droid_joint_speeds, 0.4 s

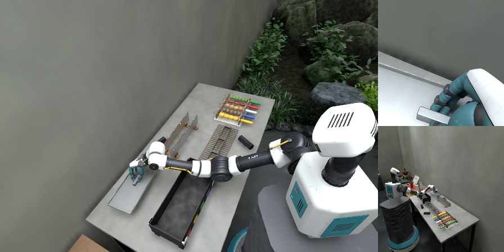R joints 55 10 56 11 -64 30, 734 -303 81, 19 36 -91, 88 -48 0, 8, tips 14 32 124, 23 55 125, 6 55 125, -10 40 59, -19 37 57. Torso joints 293. Base. Camera 434 319 1030, 0 -72 -69, -100 6 -6

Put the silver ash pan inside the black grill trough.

[-0.02, -0.05, 0.61, -0.11, -0.57, 0.15, 1.00, 0.000, 0.000, 0.000, 0.000, 0.000, 0.000, 0.000, 0.000, 0.000, 0.000, 0.000, 0.000, 0.000, 0.000, 0.000, 0.000, 0.000, 0.000, 0.000]
